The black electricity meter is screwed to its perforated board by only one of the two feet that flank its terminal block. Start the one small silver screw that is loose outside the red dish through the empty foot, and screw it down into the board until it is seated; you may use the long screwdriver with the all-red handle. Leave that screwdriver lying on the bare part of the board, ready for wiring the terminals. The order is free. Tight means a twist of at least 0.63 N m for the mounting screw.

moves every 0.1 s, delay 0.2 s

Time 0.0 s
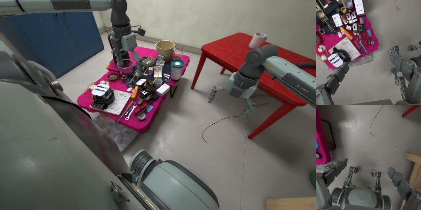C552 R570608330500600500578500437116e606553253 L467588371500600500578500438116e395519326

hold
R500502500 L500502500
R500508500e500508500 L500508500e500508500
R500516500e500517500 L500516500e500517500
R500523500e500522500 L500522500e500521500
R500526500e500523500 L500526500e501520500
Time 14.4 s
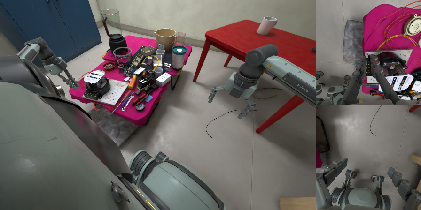C551 R572607331500600500578500437116e608553254 L375628390521598497513500599012e394559313

L500501500
L502500499501502500506
L505499497501505501500
L510497493502510501500
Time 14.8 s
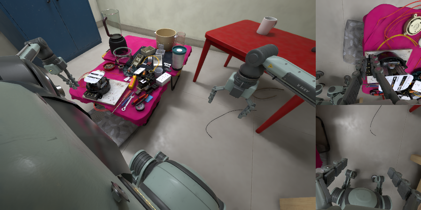C551 R572607331500600500578500437116e608553254 L375628390521598497514500599012e394559313

L517494488503515501500e490506478
L524492484504520502500e488506473
L529491483505525502500
L532493483504528502500
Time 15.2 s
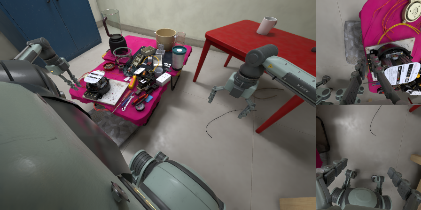C551 R572607331500600500578500437116e608553254 L381626386518598498531497595018e392561306

L533495484504528502500
L534497486504528501500
L535499487503528501500
L535500489503528502500
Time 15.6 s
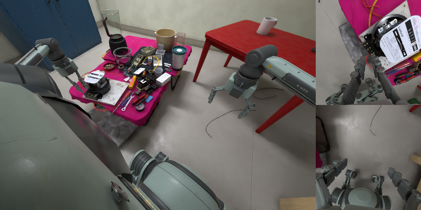C551 R567608331500600500577500436116e602553254 L391624380513599498567493574018e383565297

L534500489503528502500
L534500488503529502500e496495497
L535501487502529502500
L534501487502528502500
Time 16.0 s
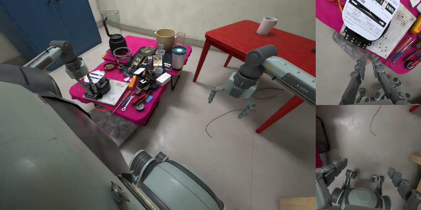C551 R567608331500600500577500436116e602553254 L406624375508600499592493538018e382566293

L533500487502527502500
L533501486501527502500
L533502487501527502500
L529506488501524502500
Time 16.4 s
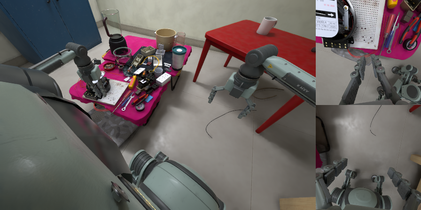C551 R572607331500600500578500437116e608553254 L425623368503600500600497497018e386563291

L523511490500520501500
L515516493500514501500
L508518497500507500500e501497505
L504517499
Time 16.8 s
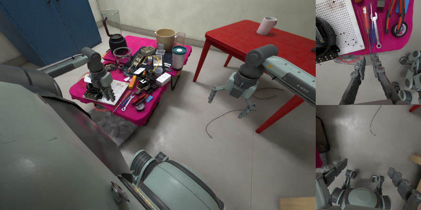C551 R572607331500600500578500437116e608553254 L437627363500600500593500464018e385560295

L501512500
L500508500500500500500
hold
hold
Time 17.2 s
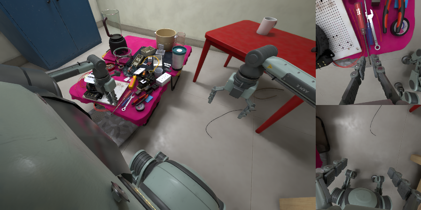C551 R567608331500600500577500436116e602554254 L434635364500600500591500459018e381561298

hold
L500503500
L500506500
L500511500501501499500
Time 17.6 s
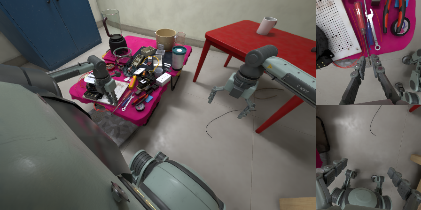C551 R567608331500600500577500436116e602554254 L434635364500600500591500459018e381561298

L499515501
L499518501500501500500
L500517501
L500514500
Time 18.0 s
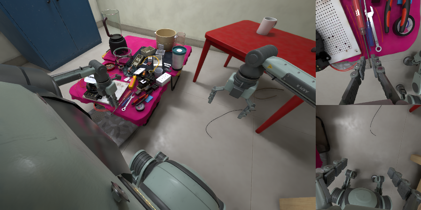C551 R567608331500600500577500436116e602554254 L434641364500600501591500458018e382562298

L500510500
L500507500
L500504500
L500502500
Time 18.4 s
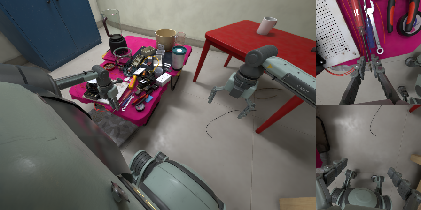C551 R567608331500600500577500436116e602553254 L434646364500600500591500458018e383564299

hold
hold
L500500500500500500482
hold
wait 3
